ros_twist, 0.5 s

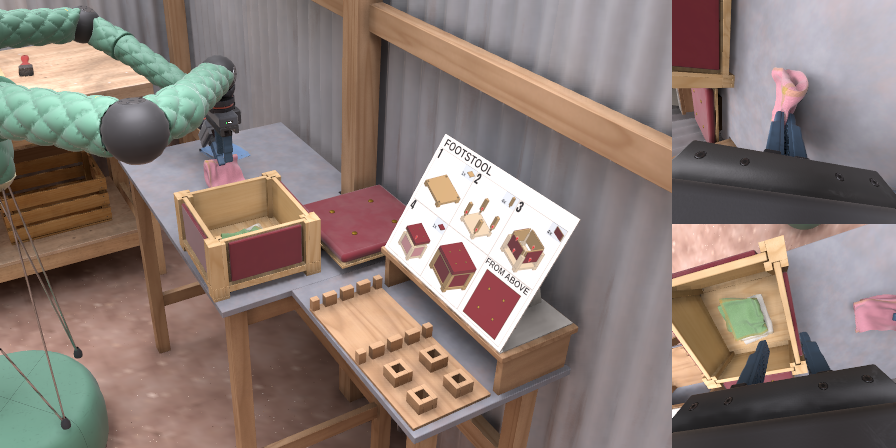R 637 -332 252, 0 -1 -100, 4 100 -1, 44. L 736 -25 63, -1 -71 -71, 1 71 -71, 3. Base. Camera 43 -1941 1103, 42 74 -53, 87 -49 1

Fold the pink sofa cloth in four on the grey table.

right_twist: {linear: {x: 0.000, y: 0.000, z: 0.000}, angular: {x: 0.00, y: 0.00, z: 0.00}}
right_gripper: {position: 0.044}
left_twist: {linear: {x: 0.000, y: 0.055, z: -0.053}, angular: {x: 0.00, y: 0.00, z: 0.00}}
left_gripper: {position: 0.000}
cmd_vel: {linear: {x: 0.000, y: 0.000}, angular: {z: 0.000}}
